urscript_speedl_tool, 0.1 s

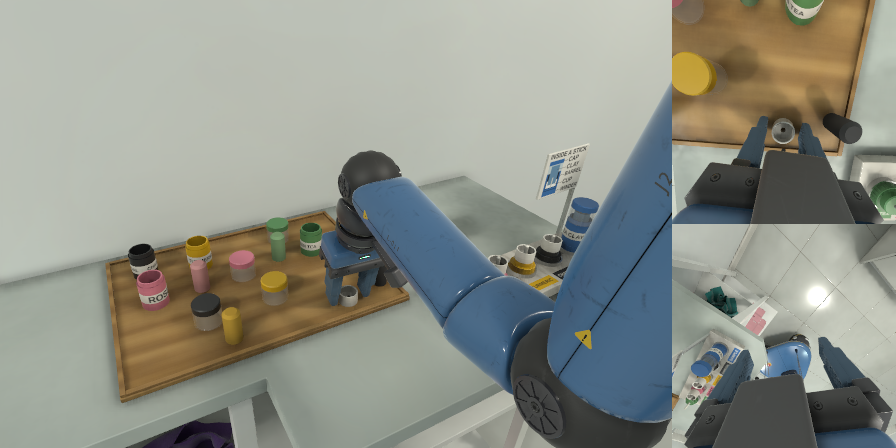R 664 270 692, 0 100 0, 97 0 -24, 94. L 23 447 550, -9 97 23, 92 -1 39, 45. Base. Camera 475, 0 51 86, 100 -1 0

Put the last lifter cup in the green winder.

speedl(in_tool([0.000, 0.000, 0.000, 0.00, 0.00, 0.00]), a=5) # right
rq_move(0) # right
speedl(in_tool([0.000, 0.000, 0.000, 0.00, 0.00, 0.00]), a=5) # left
rq_move(181) # left
set_base([0.000, 0.000, 0.00])
